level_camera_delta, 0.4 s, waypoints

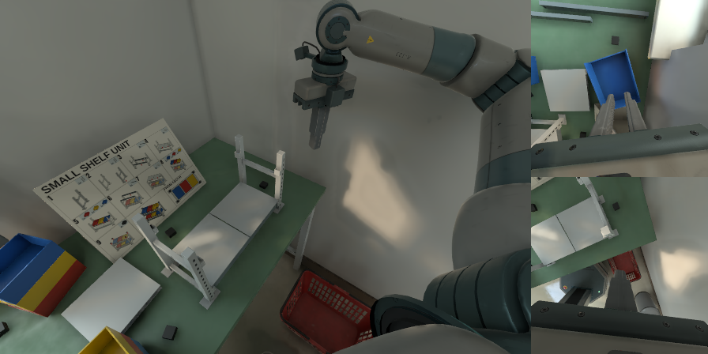R 129 352 479, 1 100 0, 90 0 44, 0. L -626 473 269, 1 100 1, -93 1 37, 22. Base. Head -26 45. Camera 700, 0 71 71, 100 0 0

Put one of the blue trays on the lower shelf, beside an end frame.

R500500500 L450522485499482501500 B500500500
